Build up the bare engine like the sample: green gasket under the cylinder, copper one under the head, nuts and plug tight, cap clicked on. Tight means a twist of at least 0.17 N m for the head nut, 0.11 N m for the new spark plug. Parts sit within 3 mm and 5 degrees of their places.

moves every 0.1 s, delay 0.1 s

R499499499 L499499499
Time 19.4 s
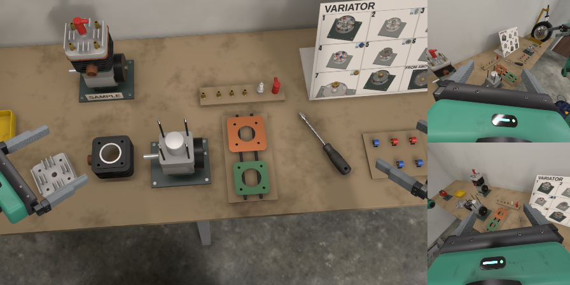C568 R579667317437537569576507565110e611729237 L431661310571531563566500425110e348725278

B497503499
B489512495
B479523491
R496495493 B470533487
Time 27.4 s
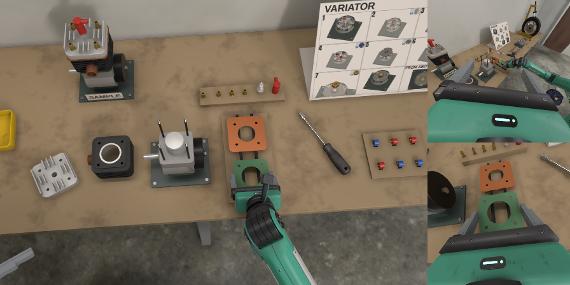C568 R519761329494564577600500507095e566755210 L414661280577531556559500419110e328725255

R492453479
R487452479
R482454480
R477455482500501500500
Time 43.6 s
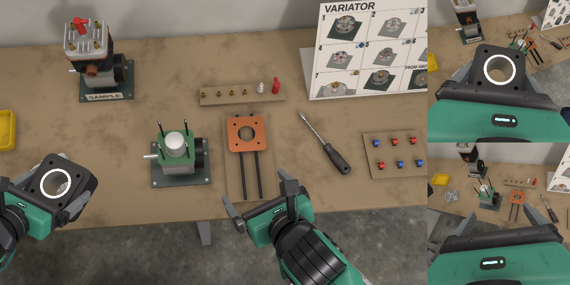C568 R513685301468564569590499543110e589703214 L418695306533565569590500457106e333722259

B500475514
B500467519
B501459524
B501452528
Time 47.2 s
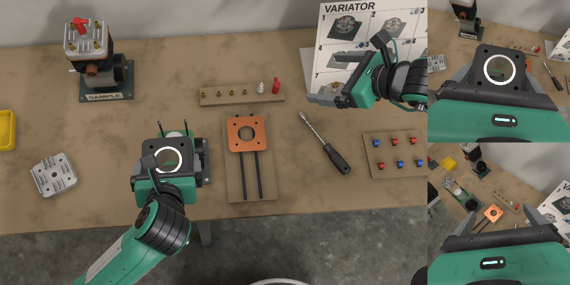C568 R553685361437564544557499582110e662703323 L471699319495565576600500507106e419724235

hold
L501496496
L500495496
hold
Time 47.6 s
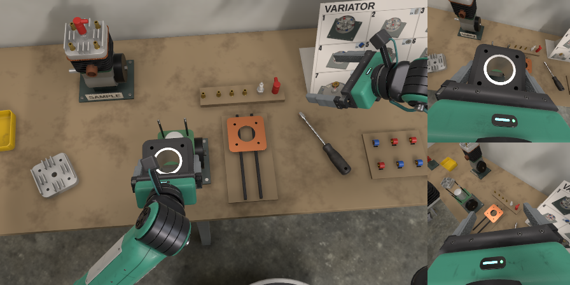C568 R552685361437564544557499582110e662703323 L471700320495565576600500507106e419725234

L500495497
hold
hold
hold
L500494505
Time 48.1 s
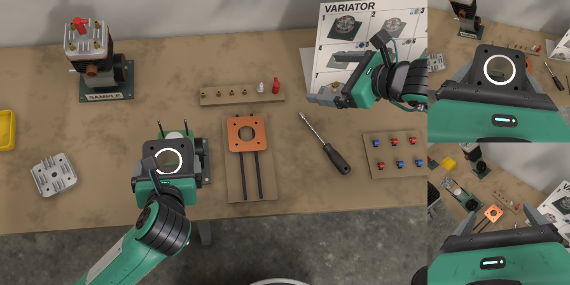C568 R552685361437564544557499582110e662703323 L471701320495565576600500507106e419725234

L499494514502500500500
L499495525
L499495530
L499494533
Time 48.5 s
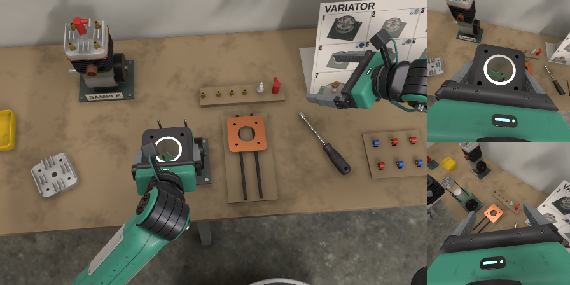C568 R552685361437564544557499582110e662703323 L471701326495564577600500507106e420725237

L499494533502500501500
R500498497 L499495530
L499496525
L499499515
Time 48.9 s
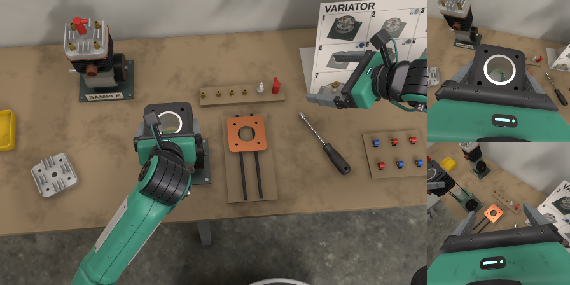C568 R552685361437564544557499582110e662703323 L470702341494564577600500507106e425722243

L500502505
L500500498
hold
hold
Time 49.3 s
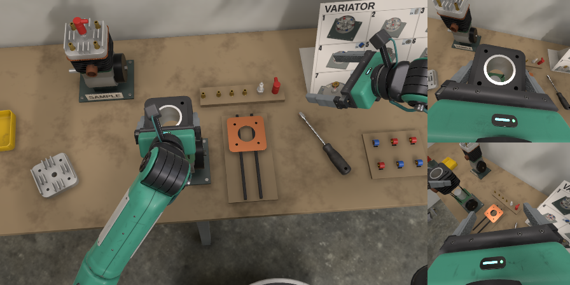C568 R552685361437564544557499582110e662703323 L470704346494563577600501507106e426723244

L501494497
hold
hold
L500495496
L500497497
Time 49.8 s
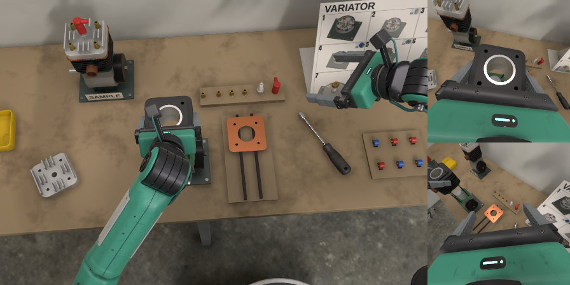C568 R552685361437564544557499582110e662703323 L470704346494563577600500507106e426723244

L500499497
L500500497
L501500496
L500500497
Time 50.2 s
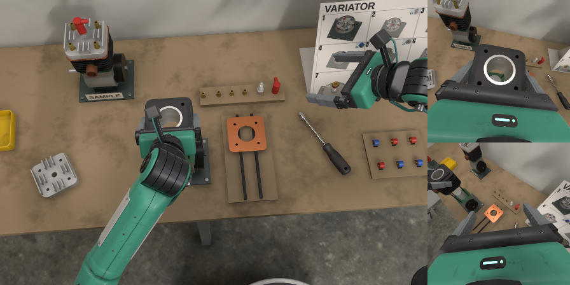C568 R552685361437564544557499582110e662703323 L470706346494564577600500507106e426724244

L501500497
L500499497
L501499497
L500496497502499500500
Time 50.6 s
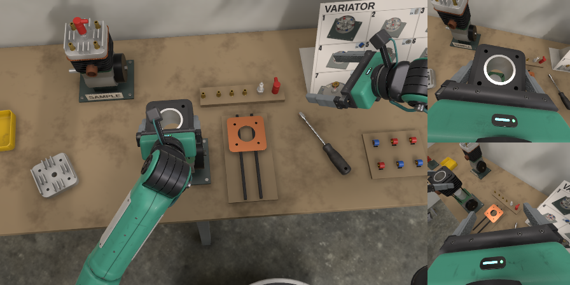C568 R552685361437564544557499582110e662703323 L470709347494564577600500507106e426725243

hold
hold
hold
L500502497
L500509497
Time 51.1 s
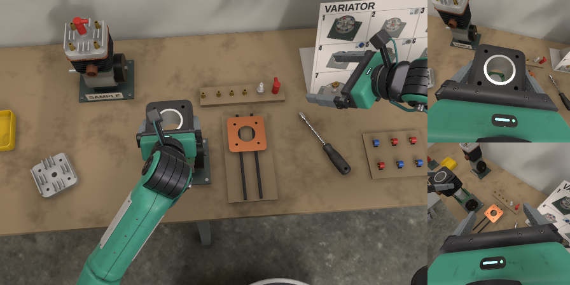C568 R552685361437564544557499582110e662703323 L470709346494563577600500508106e426726243

L500516497
L500516497
L500515497
L500515497
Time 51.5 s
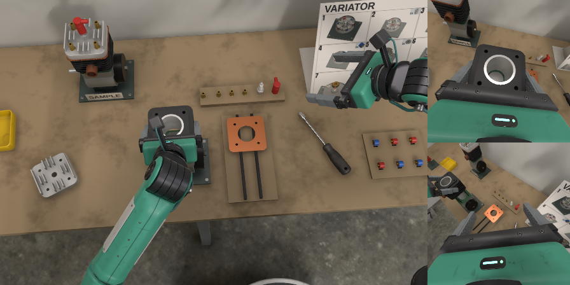C568 R552685361437564544557499582110e662703323 L470718346494563577600500507106e426730240

L500515497
L500517497
L500515497
L501514497500500500500e505513495
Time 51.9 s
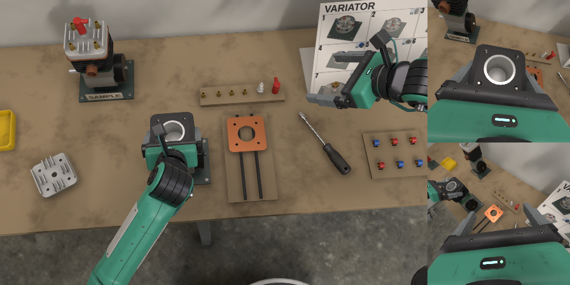C568 R552685361437564544557499582110e662703323 L470726346494563578600500508106e426735237

L501510497e504511496
L501506497e503507498
L500500497e500502498
Le500499501
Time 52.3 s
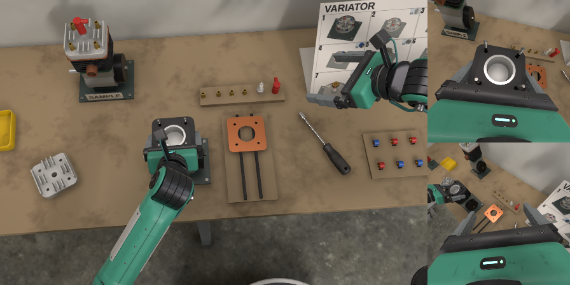C568 R552685361437564544557499582110e662703323 L470732346494563578600500507106e428740235

hold
hold
L500495497501500500500
hold
hold
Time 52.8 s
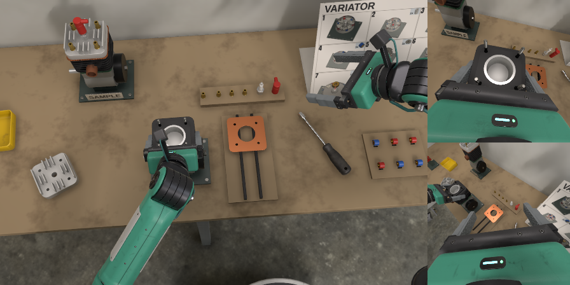C568 R552685361437564544557499582110e662703324 L470732346494563578600500508106e427740235

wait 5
R499500497500499500460 L500495497501500500514
R495507496500497500460 L500498498500500500500
R489517496500494500460 L500504498
R482531496500490500467 L500505500
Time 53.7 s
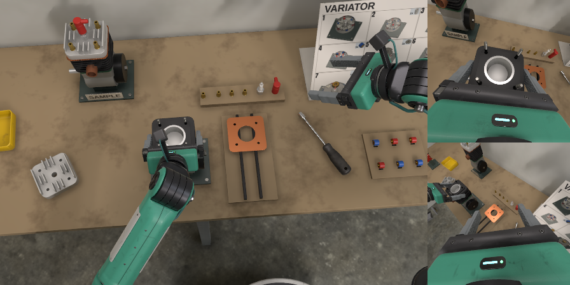C568 R552686361436564543556499583076e662703323 L470730346494562578600500508110e427739235

R478541495500486500500
R477547493500485500500 L500494493
R478549492500484500500 L501485486
R478550492500484500500 L501476479
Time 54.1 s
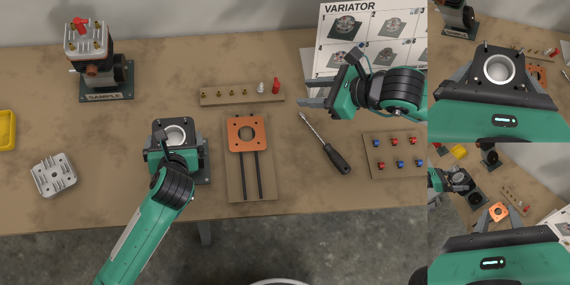C568 R544702359430564531540500592043e662709322 L470731346494563578600500508110e427740235

R479550493500485500500 L501472477
R478551493500485500500 L500471474
R478551493500484500500 L498473470
R479550493500485500500 L491474463499499500500
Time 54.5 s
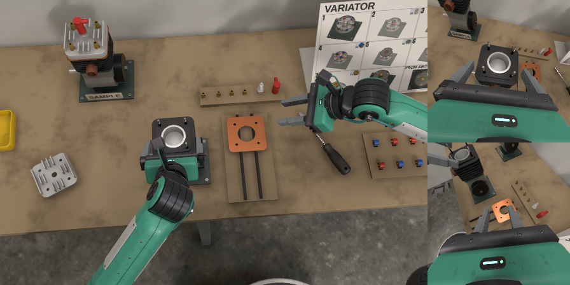C568 R536721357425564517521500598043e659718321 L471722338494563578600500507110e424736233

R479550493500486500500 L484475456499498500500
R479546494500488500500 L477476453500498500500
R479543495500491500500 L471478454500498500500
R483534496500495500500 L467478456499497500500
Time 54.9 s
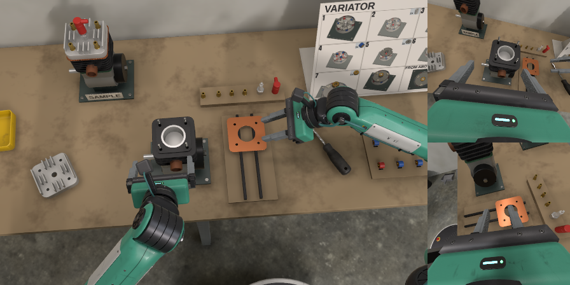C568 R527743355423564500500500600043e652730322 L466712323493563577600500509110e416732226

R488523497 L465478459499497500500
R492514498 L464477459500498500500
R494508498 L463478460500498500500
R496505499 L462479461500498500500
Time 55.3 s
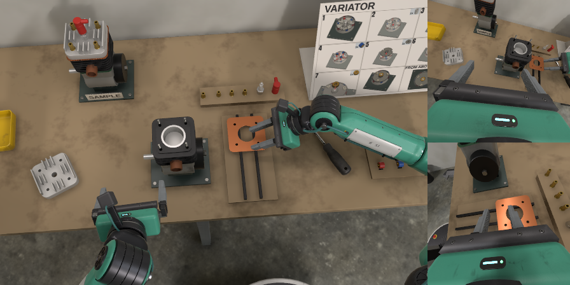C568 R520756354423564495493500600043e647737322 L450702303490563577599500513110e407728211

R497503499 L462479462499498500500
R498501499 L460479462499497500500e488491459
R499500499 L460480463500497500500
R499500499 L460481463500498500500
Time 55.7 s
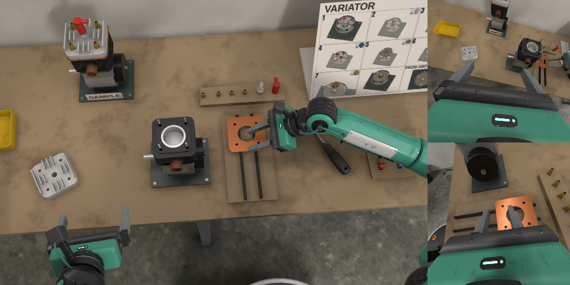C568 R518758353424564495494500600043e646738322 L434693288488564576599500516110e400723194

L459482464500498500500
L459485465
L462490467499499500500
L470494474
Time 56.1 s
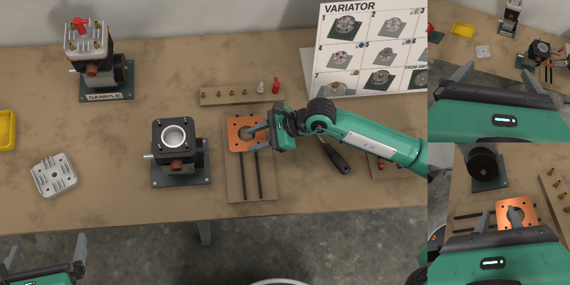C568 R518759353424564495494500600043e645738322 L417686273486563576598500519110e398719175

L479497482500499501500e502500478
L490499491e502503491
hold
hold
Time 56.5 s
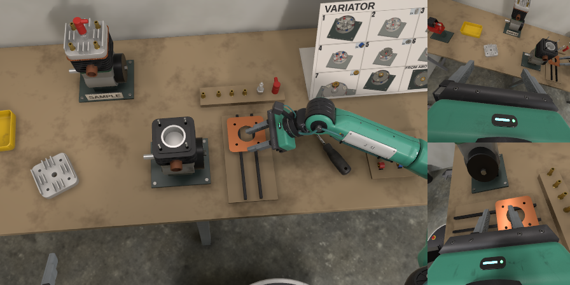C568 R518758353424564495494500600043e645738322 L407685265485564576598500519110e399718164

hold
hold
hold
R501499500 L501500500
L502501500
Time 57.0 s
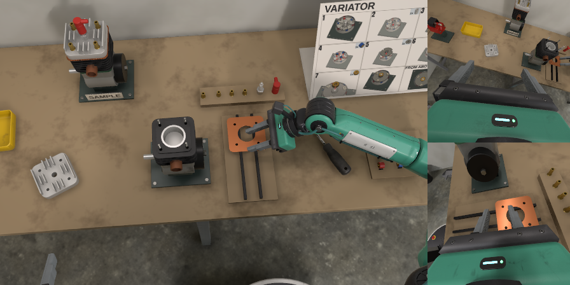C568 R518758353424564495494500600043e645738322 L407685265485564576598500520110e399718164

hold
hold
hold
R500508500
R498518500
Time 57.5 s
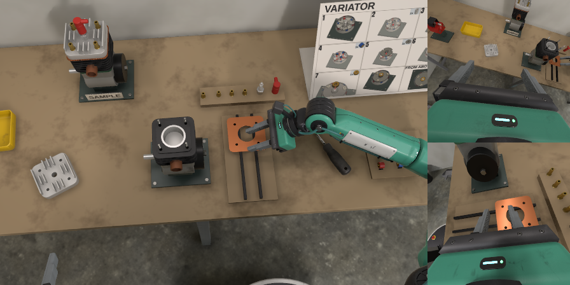C568 R518758353424564495494500600043e645738322 L407685266485564576598500520110e399719164

R497523500
R498521500
R499517499
R500512499
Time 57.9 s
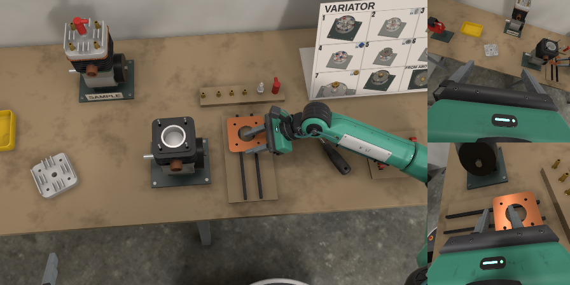C568 R517767354424564495494500600043e644741320 L407685266485564576598500520110e399719164

R500506499
R501503500
hold
hold
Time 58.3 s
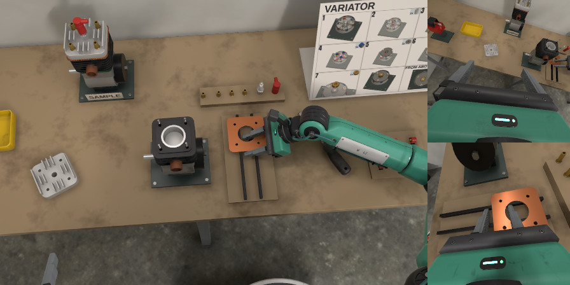C568 R517770354424564495494500600043e644743320 L407685266485564576598500520110e399719164

R501499499500499500460
R500499499500499500460
R500499499500500500470
hold
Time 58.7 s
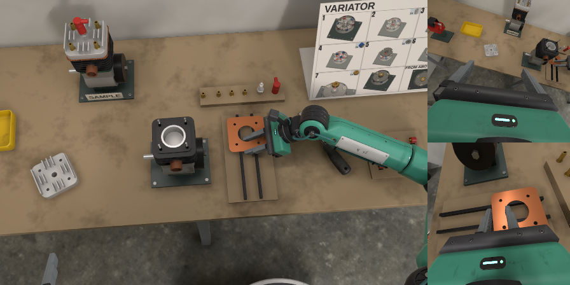C568 R517771354424564494493500600030e644743320 L407685266485564576598500520110e399719164

hold
hold
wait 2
R501490500
R501480499
